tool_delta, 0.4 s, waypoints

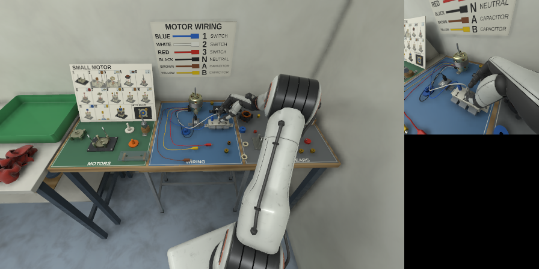R 101 663 754, -64 76 -12, -23 -3 97, 6, tips 21 47 177, 22 86 178, 9 62 100, -14 58 88, -31 56 80. Base. Camera 717, 0 73 69, 100 0 0

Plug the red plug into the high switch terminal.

R504498479500497500499t500500500i500500500m500501505r500500505l500500504 B500500500
